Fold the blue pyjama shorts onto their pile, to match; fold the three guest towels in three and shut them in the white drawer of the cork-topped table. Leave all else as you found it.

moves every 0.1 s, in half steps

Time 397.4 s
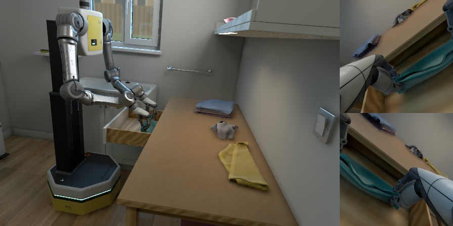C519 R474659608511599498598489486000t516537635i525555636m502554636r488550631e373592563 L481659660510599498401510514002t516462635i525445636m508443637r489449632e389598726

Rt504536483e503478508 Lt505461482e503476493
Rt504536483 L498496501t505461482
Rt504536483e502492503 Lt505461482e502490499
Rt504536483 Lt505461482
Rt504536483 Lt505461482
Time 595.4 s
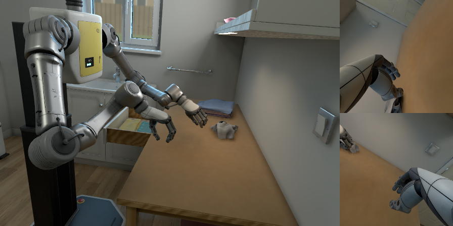C519 R504608467519598508597483485028t515529634i525573636m506573635r488573631e428587392 L555623549556582511451523584032t515473634i525425636m507425636r488425631e451584625

L551524518509522485500
L549528519509524485500
L551530518509524485500
L551532518509524485500
L551534518510522486500
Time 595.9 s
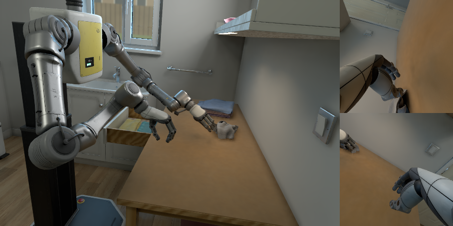C519 R504608467519598508597483485028t515529634i525573636m506573635r488573631e428587392 L569630554568573504472521594032t515473634i525425636m507425636r488425631e461578626

L542528514507518489500
L530520510506514491500
L515510505
hold
hold
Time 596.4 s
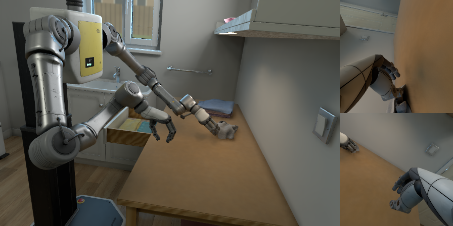C519 R504608467518598508597483485028t515529634i525573636m506573635r488573631e428587392 L577635556573568500483518597032t515473634i525425636m507425636r488425631e467575624

hold
hold
L497500499
hold
L499500498499500498500
L502504499
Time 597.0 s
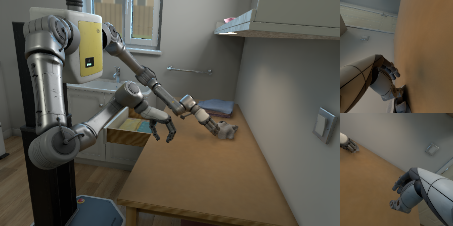C519 R504608467518598508597483485028t515529634i525573636m506573635r488573631e428587392 L577636556573568500483518597032t515473634i525425636m507425636r488425631e467576623

L506510501500500496500
L510512501501500494500
L512514500501500494500
L514512500500500493500
L513510501
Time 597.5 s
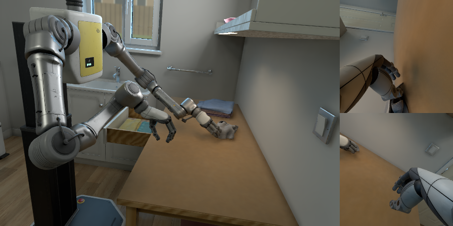C519 R504608467518598508597483485028t515529634i525573636m506573635r488573631e428587392 L580639556576565500484519597032t515473634i525425636m507425636r488425631e467579619

L513506499500500496500
L515502498500500496500
L515502498
L518498498
L520496497
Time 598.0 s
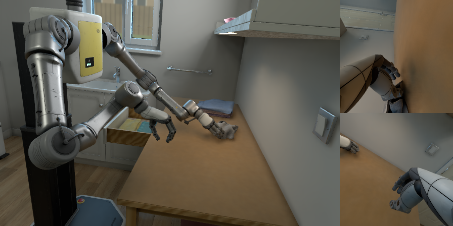C519 R504608467518598508597483485028t515529634i525573636m506573635r488573631e428587392 L585640556578563500485519597032t515473634i525425636m507425636r488425631e469580615

L520496497
L518498498
L517498497
L514498496
L508498497
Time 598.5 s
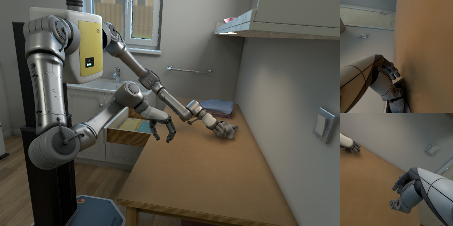C519 R504608467518598508597483485028t515529634i525573636m506573635r488573631e428587392 L590640555578563500485519597032t515473634i525425636m507425636r488425631e474579612

hold
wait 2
Lt501496500i500505500m500505500r500503500
Lt501495500i500506500m500506500r500505500
Lt501495500i500506500m500506500
Lt501496500i500506499m500506499r500505500
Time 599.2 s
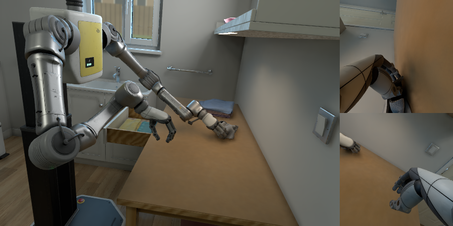C519 R504608467518598508597483485028t515529634i525573636m506573635r488573631e428587392 L590640555578563500485519597022t515469634i525431636m506430636r488429631e474579612

Lt501496500i500506499m500506499r500504500
Lt501496500i500505500m500506500r500505500
Lt501496500i500504500m500505500r500505500
Lt501496500i500504500m500505500r500505500
Lt501496500i500505500m500505500r500505500
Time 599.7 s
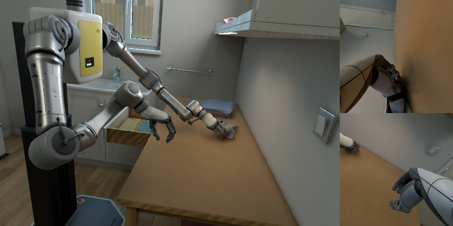C519 R504608467518598508597483485028t515529634i525573636m506573635r488573631e428587392 L590640555578563500485519597007t516463634i525439635m506439635r488437631e474579612

Lt501496500i500504500m500505500r500505500
Lt501496500i500505500m500505500r500505500
Lt501496500i500505500m500506500r500505500
Lt501495500i500506499m500506499r500505500
Lt501493499i499506498r500505500
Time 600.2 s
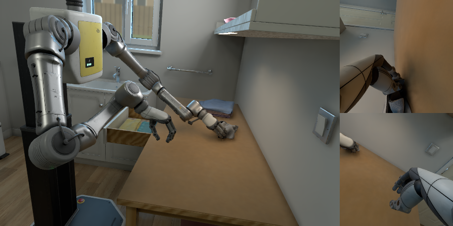C519 R504608467518598508597483485028t515529634i525573636m506573635r488573631e428587392 L590640555578563500485519597000t517461635i526444636m507446637r488445631e474579612

Lt501490497i498506498
Lt503477492i496512495m499508496
Lt504466485i495519492m499512494
Lt505463482i495521490m499513493
Lt505463482i495522490
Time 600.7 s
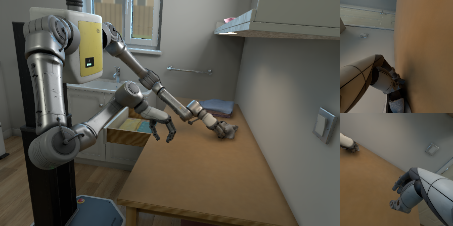C519 R504608467518598508597483485028t515529634i525573636m506573635r488573631e428587392 L590640555578563500485519597000t517460635i524445636m505448636r488448631e474579612

L498496501t505463482
Lt505463482
Lt505464482
Lt505464482
L498496501t505464482
Lt505464482
Lt505464482
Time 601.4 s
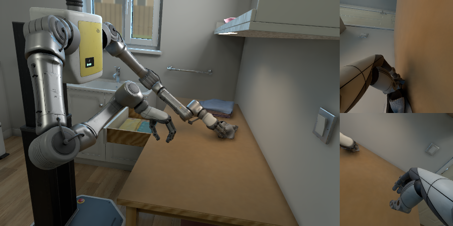C519 R504608467518598508597483485028t515529634i525573636m506573635r488573631e428587392 L590640556578563500485519597000t517458635i526446636m503449635r488449631e474578612

Lt505464482
Lt505464482
Lt505464482
Lt505464482
Lt505464482
Lt505464482
Lt505464482
Lt505464482
Lt505464482
Lt505464482
Lt505464482
L497496499t505464482
Lt505464482
Lt505464482
Lt505464482
Lt505464482
Rt500498500i500502500m500502500r500502500 L498496497t505464482
R500494496504500500500t499494500i500505500m500505500r500506500 L495484496497496502500t505464482
R502488492507500500500t499493500i500507500m500507500r500507500 L492470495493490507500t505464482
R504482488512502500500 L489452493489484512500t505464482
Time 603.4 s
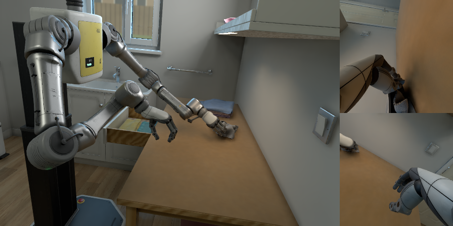C519 R504606466518598511597484484040t514523634i525579636m506579635r488580631e428586391 L589636555575566501480522595000t517458635i526446636m503449635r488449631e473578614

R505478485515502498500 L486438490485480514500t505464482
R505476482518502498500 L483434487482478516500t505464482
R507474481518502498500 L480434487483478518500t505464482
R508476483516502499500 L483434487483478518500t505464482
R508478483516502499500 L483434487483478518500t505464482
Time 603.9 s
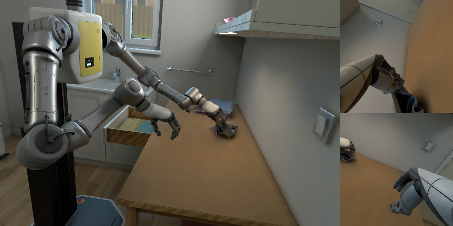C519 R507601463519595525597486480043t514522634i525580636m506581635r488581631e424583386 L585620552564577504458531585000t517458635i526446636m503449635r488449631e471576619

R508478483518502498500 L480438487482480516500t505464482
R508478483518500498500 L479438485482480516500t505464482
R508478483515500498500e491480478 L477438486482482516500t505464482
R511478484513502499500e494480480 L476438484480484517500t505464482
R513478483513502499500 L474440485479486515500t505464482
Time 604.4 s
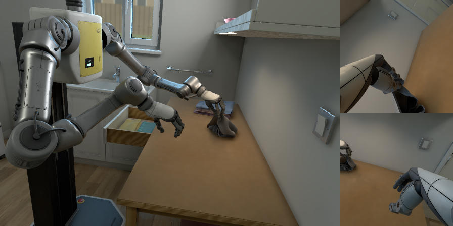C519 R510595459520590538597488477043t514522634i525580636m506581635r488581631e420578380 L579605548551586499440536571000t517458635i526446636m503449635r488449631e470575621

R513480483513502499500 L473440484479486515500t505464482
R511480484513502499500 L472444482480486517500t505464482
R511478484513502499500 L472442482480486517500t505464482
R513480483513500499500 L471442480481486514500t505465482
R513482483513500499500 L469444481481486514500t505465482
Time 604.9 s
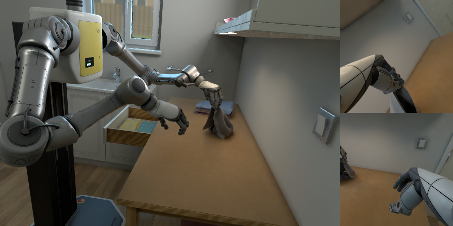C519 R514590455521585548596490475043t514522634i525580636m506581635r488581631e418575377 L571591543540591489427539556000t517458635i526446636m503449635r488449631e470574622

R511480484513502499500 L469444481479486515500t505465482
R512480485513502499500 L469444481480486517500t504465482e514492496
R510482486513502499500 L471444480480486517500t504465483
R513482487513502499500 L471444480480486517500t504465483
R511480488513502499500 L470446479479488515500t504465483
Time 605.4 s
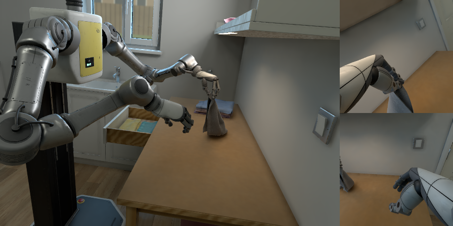C519 R517586452522578558596493473043t514522634i525580636m506581635r488581631e415572374 L564578538528593476415536539000t517458635i526446636m503449635r488449631e472574620

R512480490512500500500 L470446479479490515500t504465482
R510482489509500499500 L470446479479492515500t504465482
R511480491509502499500 L471446480480492517500t504465483
R510482489509502499500 L471446480480490517500t504465483
R512482490511502498500 L471446480479490515500t504465483
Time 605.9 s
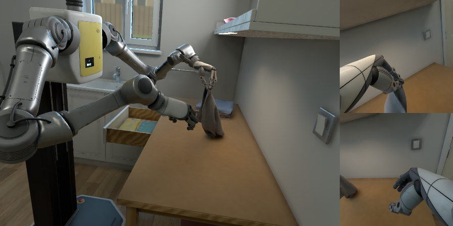C519 R521581449523573564596495472043t514522634i525580636m506581635r488581631e415569372 L556564532518590461408529526000t517458635i526446636m503449635r488449631e476573617

R511482491511500498500 L470448479479492515500t504465483
R511482491512500500500 L470448479479492515500t504465483
R511482491509502499500 L469448477477492517500t504465483
R512482493509502499500 L471448476477490517500t504465483
R510482494509502499500 L471448476480490517500t504465483
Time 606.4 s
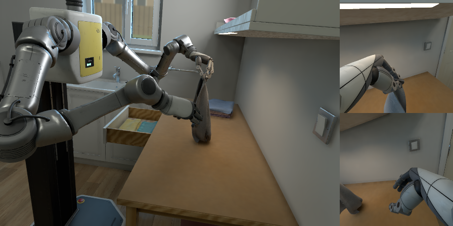C519 R524576447524567570595497470043t514522634i525580636m506581635r488581631e416567371 L549551525509583445403519513000t517457635i526446636m503449635r488449631e480573612

R512482493509500499500 L469448477480492517500t504465483
R510484494512500500500 L469450477479492515500t504465483
R510484494512502500500 L468450475479492515500t504465483
R510482494509502499500 L470450474479492515500t504465483
R511482495509500499500 L470452474479492515500t504465483
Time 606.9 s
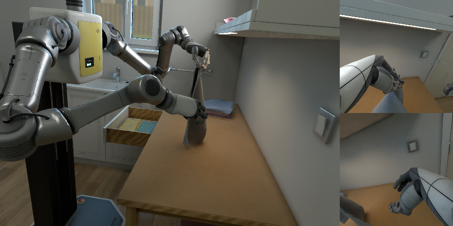C519 R527572445525560576595499470043t514522634i525580636m506581635r488581631e416566370 L541538518502573431400507503000t517457635i526446636m503449635r488449631e485572605

R510486496506500499500 L476460480482492513500t504465483
R506490499506502499500 L480472487488494510500t504466483
L488484496t504466483
Lt504466483
Lt504466483
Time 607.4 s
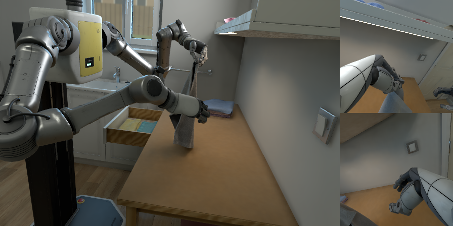C519 R529571445525557578595500469043t514522634i525580636m506581635r488581631e417566370 L538533515501567426400501500000t517457634i526446636m503449635r488449631e488571601

L498498501t504466483
Lt504466483
Lt504466483
Lt504466483
L497498502498500501500t504466483
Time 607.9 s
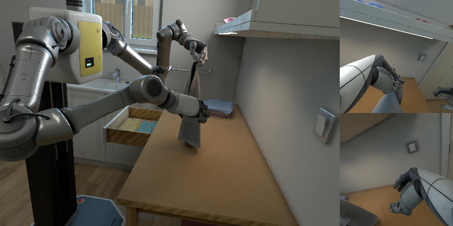C519 R529571445526557578595500469043t514522634i525580636m506581635r488581631e417566370 L538533515501567426400501500000t517457634i526446636m503449635r488449631e488571600

Lt504466483
Lt504466483
Lt504466483
Lt504466483
Lt504466483
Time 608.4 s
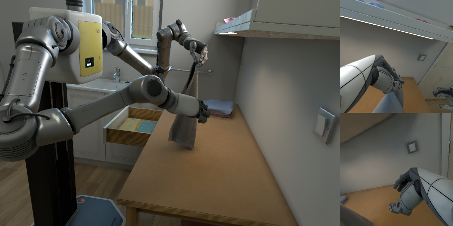C519 R529571445526557578595500469043t514522634i525580636m506581635r488581631e417566370 L538533515500567426400500500000t517457634i526446636m503449635r488449631e488571600

Lt504466483
Lt504466483
Lt504466483
Lt504466483
Lt504466483
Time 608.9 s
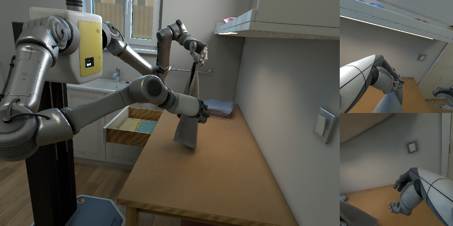C519 R529571445526557578595500469043t514522634i525580636m506581635r488581631e417566370 L538533515500567426400500500000t517457634i526446636m503449635r488449631e488571600

Lt504466483 B498499500
Lt504466483 B490496500
L497498502t504466483 B476490499
Lt504466483 B461484498
Lt504466483 B451480498
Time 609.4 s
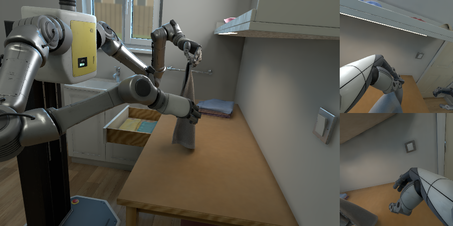C519 R518571442526557578595500469043t514522634i525580636m506581635r488581631e407566368 L527534512500567426400500500000t517457634i526446636m503449635r488449631e479571598

Lt504466483 B446478498
Lt504466483 B447479498
Lt504466483 B453481498
Lt504466483 B465486498
Lt504466483 B480492499
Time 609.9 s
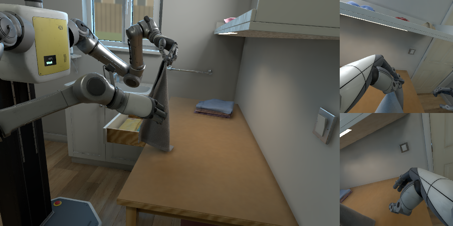C519 R492570434527557578595500468043t514522634i525580636m506581635r488581631e381566361 L501533504500567426400501501000t517457634i526446636m503449635r488449631e454572591

Lt504466483
Lt504466483
Lt504466483
Lt504466483
Lt504466483
